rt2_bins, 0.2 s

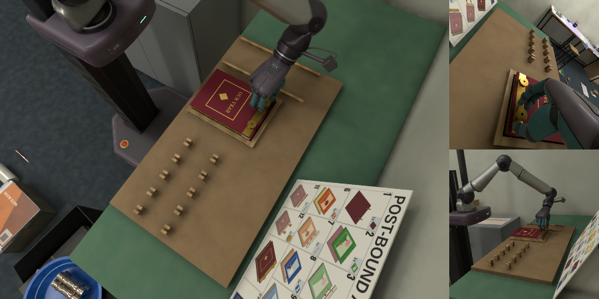R 587 76 67, 1 0 -100, -28 -96 0, 29, tips 15 24 125, 24 68 126, 6 67 125, -10 40 59, -22 41 53. Base. Camera 707 -290 702, -21 27 -94, 84 53 -4

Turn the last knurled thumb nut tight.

0 128 128 129 128 129 214 179 128 129 128 128 128 128 128 128 128 128 128 129 128 127 130 128 128 128
